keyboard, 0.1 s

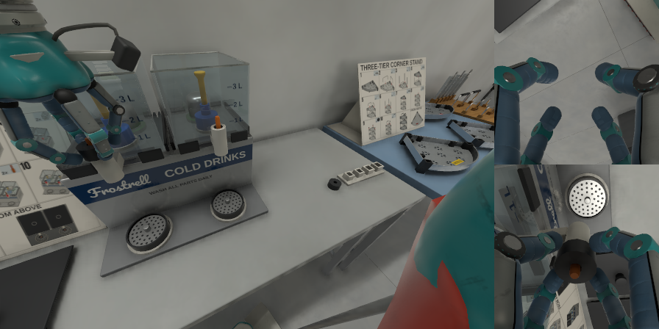R -214 128 192, -1 100 5, -51 3 -86, 35, tips 0 -25 123, 23 0 123, 0 24 123, -25 0 123. L -458 164 -195, -1 100 1, 79 0 62, 45, tips 0 30 123, 29 0 123, 0 -29 123, -29 0 123. Base. Head -38 40. Camera 1107, 0 64 77, 100 0 0

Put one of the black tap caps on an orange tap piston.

R> i2 j1 z4 index 1 0 0 middle 0 1 0
